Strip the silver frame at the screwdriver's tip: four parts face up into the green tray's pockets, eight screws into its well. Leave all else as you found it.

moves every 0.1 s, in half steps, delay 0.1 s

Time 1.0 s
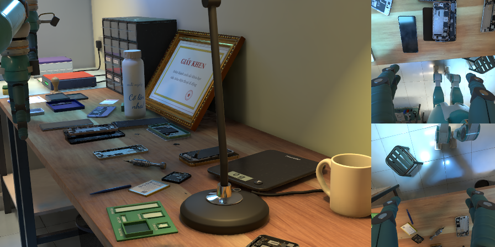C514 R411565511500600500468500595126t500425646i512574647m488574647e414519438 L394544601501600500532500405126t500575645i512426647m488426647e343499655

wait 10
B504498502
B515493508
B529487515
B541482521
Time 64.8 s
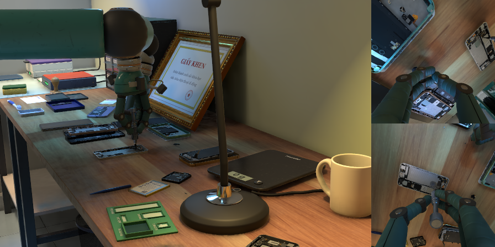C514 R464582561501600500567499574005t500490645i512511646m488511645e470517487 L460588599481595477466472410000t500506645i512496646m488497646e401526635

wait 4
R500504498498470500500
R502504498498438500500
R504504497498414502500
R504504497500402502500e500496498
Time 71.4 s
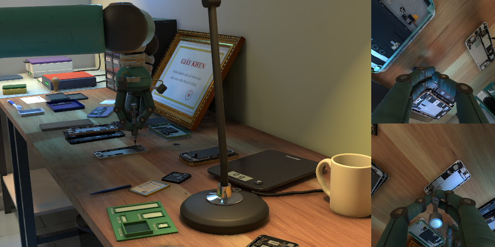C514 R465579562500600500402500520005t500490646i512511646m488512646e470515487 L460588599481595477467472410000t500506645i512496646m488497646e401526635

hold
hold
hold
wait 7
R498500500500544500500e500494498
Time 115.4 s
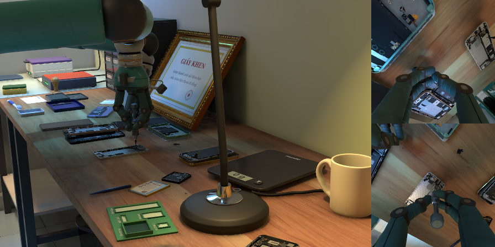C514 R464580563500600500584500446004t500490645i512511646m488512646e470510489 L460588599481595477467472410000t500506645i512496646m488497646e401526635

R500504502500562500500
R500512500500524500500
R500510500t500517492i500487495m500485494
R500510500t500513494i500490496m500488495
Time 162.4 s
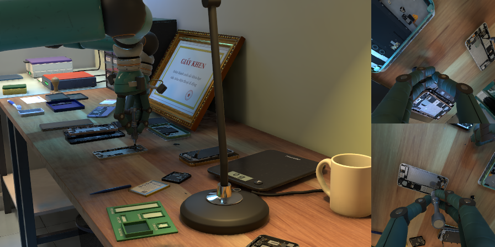C514 R463582562500600500567500575004t500490645i512511646m488512646e470508489 L460588599481595477466472410000t500506645i512496646m488497646e401526635

Rt500520490
hold
Rt500519490
hold
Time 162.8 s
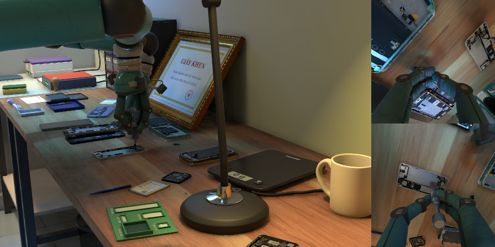C514 R463582562500600500567500575004t500490645i512511646m488512646e470508489 L460588599481595477466472410000t500506645i512496646m488497646e401526635

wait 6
R500504498498470500500
R500504498498438500500e500500500
R502504498500416500500
R502504498500402500500
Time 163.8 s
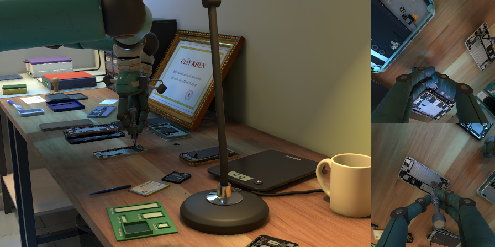C514 R463582561500600500534500594004t500490645i512511646m488512646e470508488 L460588599481595477466472410000t500506645i512496646m488497646e401526635

R502504498498396500500e500502500
R504504499498396500500
R504504499498396500500
R502502500500396500500m500483492e500502500
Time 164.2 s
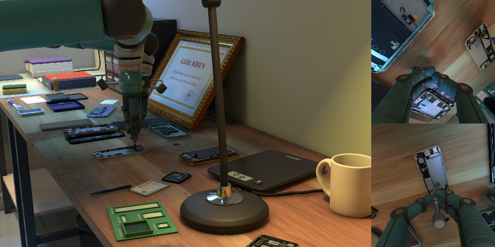C514 R464582561500600500460500592004t500490645i512511646m488512646e470509488 L460588599481595477466472410000t500506645i512496646m488497646e401526635

R502502500500396500500
R502502500500402500500
R500502500498438500500
R500502500498478500500
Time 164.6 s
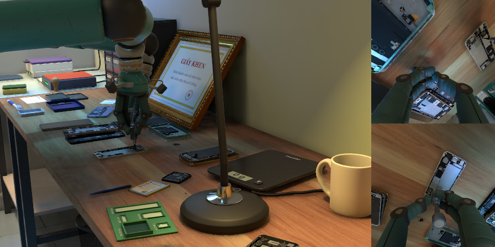C514 R464582561500600500414500551004t500490645i512511646m488512646e470510488 L460588599481595477466472410000t500506645i512496646m488497646e401526635

R500502500500496500500
hold
hold
hold
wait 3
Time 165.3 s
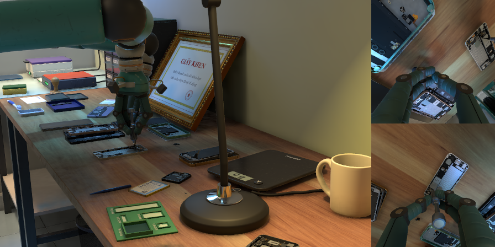C514 R464582561500600500412500548004t500490645i512511646m488512646e470510488 L460588599481595477466472410000t500506645i512496646m488497646e401526635

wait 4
R500498500
R500494500
Rt500517492i500487495m500485494
R500496502t500513494i500490496m500488495
hold
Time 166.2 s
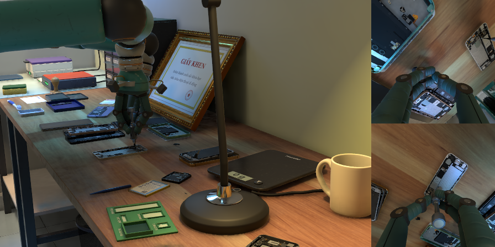C514 R464582561500600500412500548004t500490645i512511646m488512646e470510488 L460588599481595477467472410000t500506645i512496646m488497646e401526635

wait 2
R500502500
R500504500
R500506500
hold
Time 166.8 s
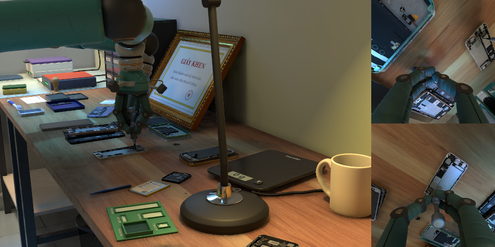C514 R464582561500600500412500548004t500490645i512511646m488512646e470510488 L460588599481595477466472410000t500506645i512496646m488497646e400526635

R500506500
Rt500515493i500489496m500486494
Rt500517492i500487495m500485493
Rt500519490i500486494m500483492
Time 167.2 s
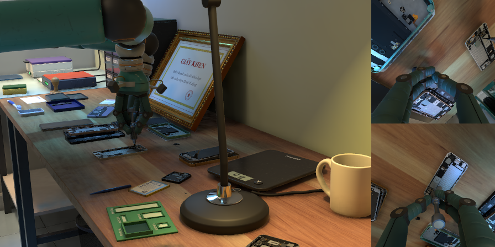C514 R464582561500600500412500548004t500490645i512511646m488512646e470510488 L460588599481595477466472410000t500506645i512496646m488497646e401526635

hold
hold
hold
hold
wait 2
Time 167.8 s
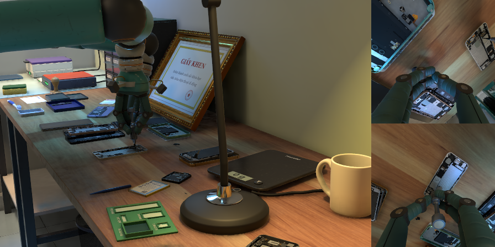C514 R464582561500600500412500548004t500490645i512511646m488512646e470510488 L460588599481595477466472410000t500506645i512496646m488497646e401526635

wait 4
R502504500500470500500e500496500
R502504500500438500500
R502504500498416500500
R500504500498404500500
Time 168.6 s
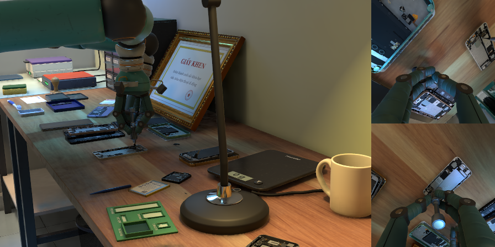C514 R465582561500600500401500512004t500490645i512511646m488511646e470510488 L460588599481595477467472410000t500506645i512496646m488497646e401526635

R500504502500398500500e500500500
R500504502500396500500
R500504502500396500500
R498504502500396500500
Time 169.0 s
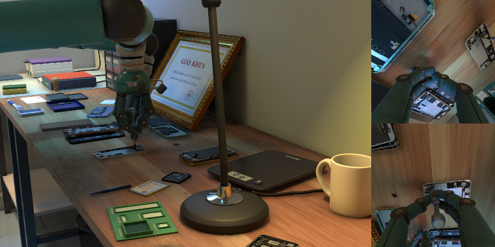C514 R465582562500600500414500449004t500490645i512511646m488511646e470510489 L460588599481595477466472410000t500506645i512496646m488497646e401526635

R498504502500396500500e499498506
R498504500498404500500
R500504500498438500500
R500504500500476500500
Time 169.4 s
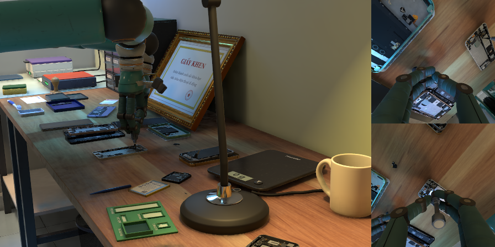C514 R464582562500600500467500406004t500490645i512511646m488511646e470510489 L460588599481595477466472410000t500506645i512496646m488497646e401526635

hold
hold
hold
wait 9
R500502500
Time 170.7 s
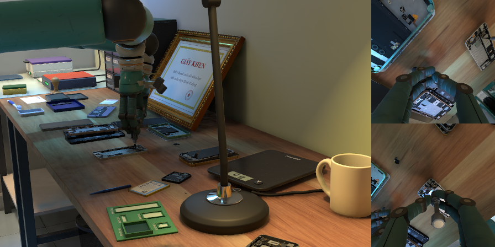C514 R464582562500600500472500404004t500490645i512511646m488511646e470510489 L460588599481595477466472410000t500506645i512496646m488497646e401526635

R500500500
R500498500
R500496500t500517492i500488495m500485493
R500492500t500513494i500491496m500488494
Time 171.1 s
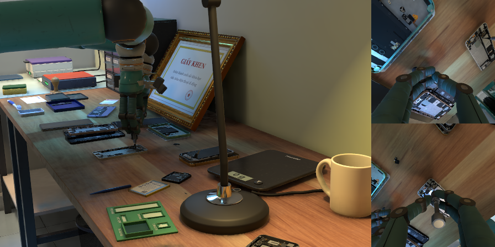C514 R464582562500600500472500404004t500490645i512511646m488511646e470510489 L460588599481595477467472410000t500506645i512496646m488497646e401526635

R500490500
R500488500500506500500
R500492500500542500500m500487495
R502498498500580500500
